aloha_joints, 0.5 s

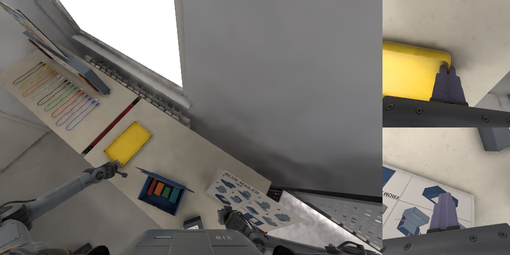R joints -20 54 -76 131 30 -73 52, 39 -177 156, 0 0 -100, 0 100 0, 0. L joints 10 63 -69 81 -14 -35 134, 293 528 21, 23 29 -93, -78 62 0, 3. Torso joints 710. Base. Head 0 69. Camera 216 0 967, 36 0 -93, 0 -100 0
[0.167, 1.103, -1.197, 1.405, -0.240, -0.605, 2.335, 0.03, -0.356, 0.935, -1.318, 2.286, 0.532, -1.275, 0.910, 0.00, 0.710, 0.000, 0.000, 0.000, 0.000, 1.200]

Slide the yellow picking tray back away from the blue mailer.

[0.225, 1.048, -1.157, 1.346, -0.321, -0.611, 2.321, 0.00, -0.356, 0.935, -1.318, 2.286, 0.532, -1.276, 0.910, 0.00, 0.710, 0.000, 0.000, 0.000, -0.001, 1.200]
